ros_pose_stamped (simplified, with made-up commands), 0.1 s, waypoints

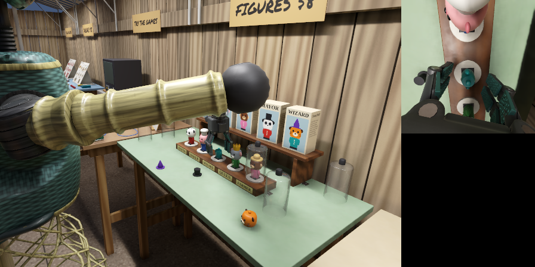R 736 -100 76, 3 -4 -100, 97 -24 4, 72. Base. Camera 94 -955 505, 51 80 -32, 85 -53 2
pose: {position: {x: 0.7357, y: -0.1001, z: 0.0758}, orientation: {x: 0.789, y: 0.614, z: 0.003, w: 0.024}}
gripper: {position: 0.0721}
base: {forward: 0.0000, left: 0.0000, turn_left: 0.000}

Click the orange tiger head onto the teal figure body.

pose: {position: {x: 0.7355, y: -0.1001, z: 0.0818}, orientation: {x: 0.789, y: 0.614, z: 0.005, w: 0.025}}
